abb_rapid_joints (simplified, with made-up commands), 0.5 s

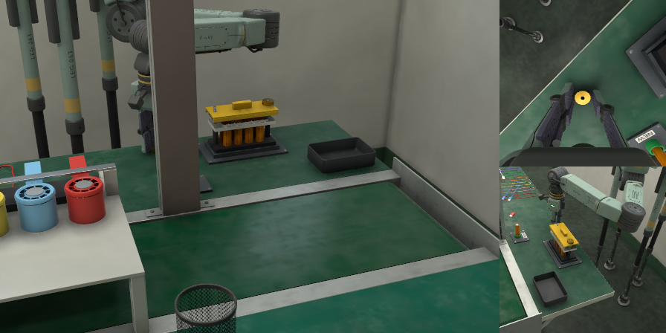R joints -33 90 82 124 86 97 -23, 574 -192 22, 0 0 -100, 93 36 0, 31. Torso joints 548. Camera 1673 -971 633, -64 63 -45, 70 72 1
MoveAbsJ [-32.9,89.7,81.6,124.0,85.6,96.9,-22.7], v10, fine, tool0;
g_MoveTo 31.2;
Set_torso [548.2];

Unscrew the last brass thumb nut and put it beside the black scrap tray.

MoveAbsJ [-36.5,99.9,72.3,118.3,72.8,100.5,42.1], v300, fine, tool0;
g_MoveTo 38.2;
